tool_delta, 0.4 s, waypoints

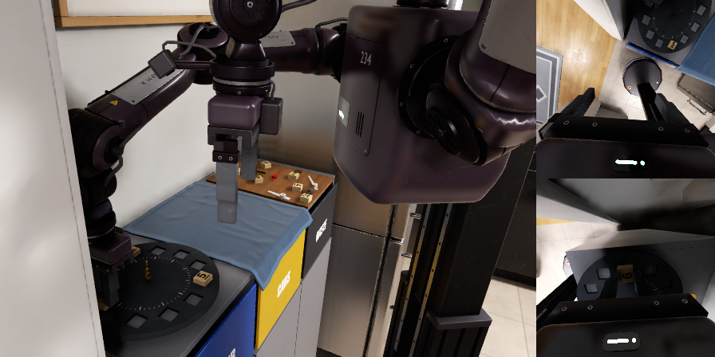R -257 471 546, 0 100 1, -90 0 43, 27. L -25 212 444, 0 100 0, 15 0 99, 110. Base. Camera 553, 2 40 91, 100 -5 0

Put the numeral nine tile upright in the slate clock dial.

R501501514500500500490 L500501500 B500500500
